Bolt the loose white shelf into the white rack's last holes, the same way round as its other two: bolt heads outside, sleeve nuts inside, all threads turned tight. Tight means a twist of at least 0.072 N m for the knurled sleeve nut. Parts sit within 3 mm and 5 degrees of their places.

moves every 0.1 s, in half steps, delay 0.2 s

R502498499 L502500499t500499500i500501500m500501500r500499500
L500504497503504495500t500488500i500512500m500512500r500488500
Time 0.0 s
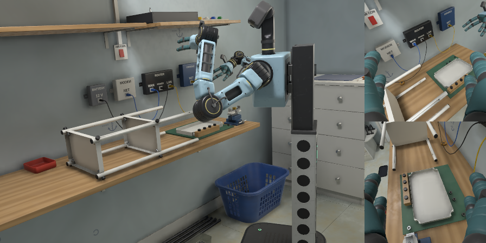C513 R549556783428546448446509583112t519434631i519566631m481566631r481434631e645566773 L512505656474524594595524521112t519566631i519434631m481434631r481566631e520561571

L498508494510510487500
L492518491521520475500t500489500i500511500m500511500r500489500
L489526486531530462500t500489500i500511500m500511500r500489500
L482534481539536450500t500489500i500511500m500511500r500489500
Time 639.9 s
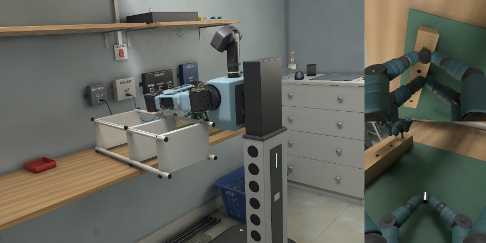C513 R514619767474541413404500528112t518408615i519592615m481512632r481488632e584562774 L518614723504600507415500553012t519513630i519485630m481494627r481505627e461566665

R501438494500500503500 L496440495499500498500
R493430485496494517500 L478426482493500495500
R486430470494488533500 L455418464487500487500
R476440455489480553500 L430412443482502478500
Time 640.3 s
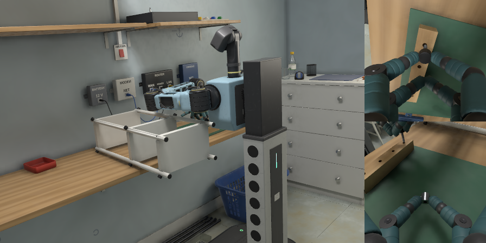C513 R514611766474540412404498528112t518408615i519592615m481512632r481488632e587559774 L517607722505600506415501553012t519513630i519485630m481494627r481505627e461563665

R471448446486476565500 L415404428479500471500e450470417
R470452442484474572500e482522497 L417394421478496461500e451470408
R472452443485476577500 L427380420479486452500
R476450445485478580500 L447372429480474444500
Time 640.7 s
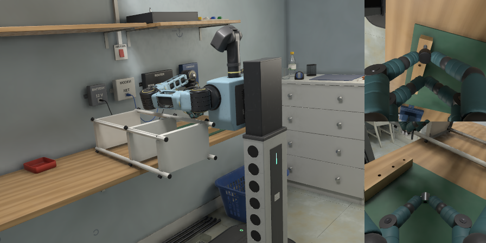C513 R510603760474530408405475519112t518408615i519592615m481512632r481488632e587560774 L508595715515599498416514552012t519513630i519485630m481494627r481505627e454559654

R477448447483480581500 L465372438479466442500t500489496i500519491
R479446450483484581500 L480386454481464448500
R483444454485486582500 L489406468483470457500
R486440457485490582500 L495438481487480472500
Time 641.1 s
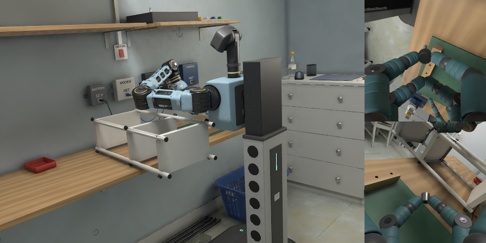C513 R506594751477510403425435511112t518408615i519592615m481512632r481488632e584564774 L500573704546589492418545536012t519514630i519486630m481494627r481505627e449556643

R490440459485492582500 L500466490
R491438464485494582500 L501486494
R493436467485496582500 L500494497499498498500
R494434471486498584500
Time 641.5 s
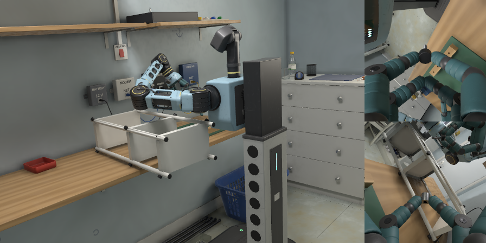C513 R504586745481495402454412513112t518408615i519592615m481512632r481488632e583567773 L499566701556582492422556526012t519514630i519486630m481494627r481505627e449556641

R497434471485500582500
R500434474486502584500e482514494
R501434479485504582500e479510494
R503432482485506582500
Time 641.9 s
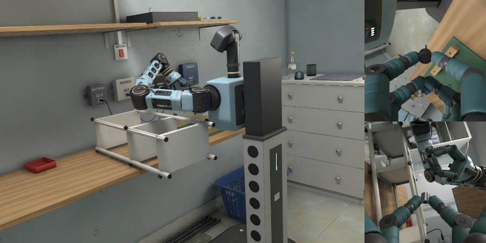C513 R503576741488481403496402519112t518408615i519592615m481512632r481488632e581570773 L499565701557582492422557526012t519514630i519486630m481494627r481505627e449556641

R506432485485508582500
R508434488485510582500
R511434491485510582500
R512436495485512582500
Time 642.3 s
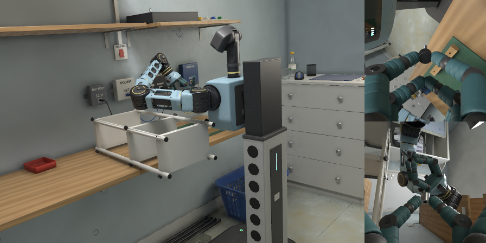C513 R503565739496470405539412526112t518408615i519592615m481512632r481487632e579572772 L499565701557582492422557526012t519514630i519486630m481494627r481505627e449556641

R514436499483512581500
R517438502483514581500
R521440503481516581500
R525444505481518581500
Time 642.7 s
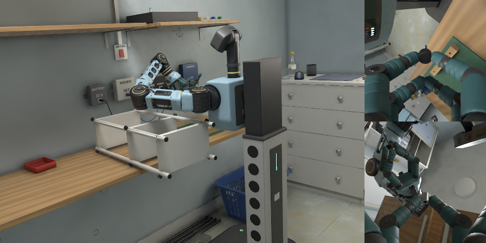C513 R505555738504463407574439528112t518408615i519592615m481512632r481487632e577573771 L499565701557582492422557526012t519514630i519486630m481494627r481505627e449556641

R526446507481518581500
R530448509482520579500e493500498
R533450512482520579500
R537454514481524578500
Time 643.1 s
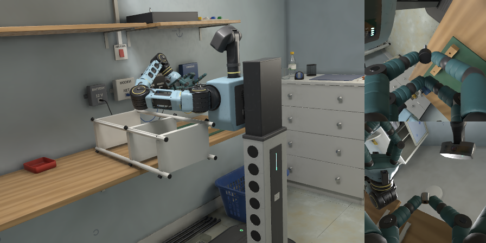C513 R509546739514458410596484523112t518408615i519592615m481512632r481487632e575575770 L499565701557582492422557526012t519514630i519486630m481494627r481505627e449556641

R541458515481524578500
R545462517480526576500
R548464518480528576500
R552468517480530576500
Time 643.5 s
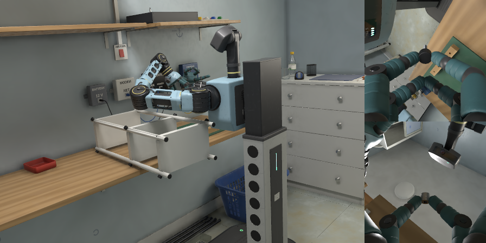C513 R515539742520457412596527509112t518408615i519592615m481512632r481487632e577575770 L499565701557582492422557526012t519514630i519486630m481494627r481505627e449556641

R555470517480530576500
R561474517480532576500
R564476518480534573500
R565478516480534573500e543514506
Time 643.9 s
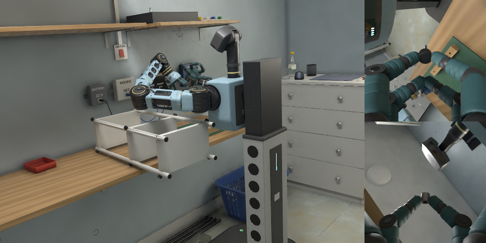C513 R523534745524458413577563490112t518408615i519592615m481512632r481488632e581578771 L499565701557582492422557526012t519514630i519486630m481494627r481505627e449556641

R570482515481536572500
R573484513483536574500
R576486510484538572500
R577488509486538574500
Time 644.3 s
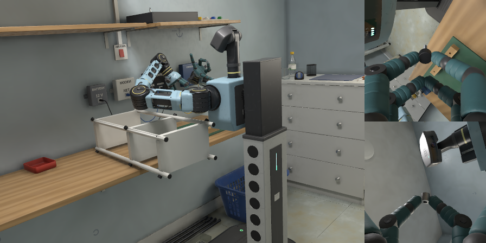C513 R532531747523458412549583473112t518408615i519592615m481512632r481488632e588580772 L499565701557582492422557526012t519514630i519486630m481494627r481505627e449556641

R579488508486540574500
R581490504487540573500
R581490504487540570500
R571494501490534560500
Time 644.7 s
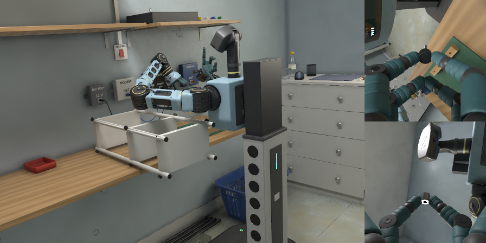C513 R544530749521460411507592461112t518408615i519592615m481512632r481488632e598584771 L499565701557582492422557526012t519514630i519486630m481494627r481505627e449556641

R557494500491528549500
R537496498495516532500
L500500497
hold
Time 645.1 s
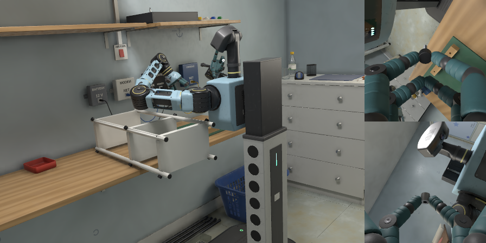C513 R554529749516461409470586458112t518408615i519592615m481512632r481488632e607586770 L499565701557582492422557526012t519514630i519486630m481494627r481505627e449556641

hold
hold
R500500497500500500500
hold
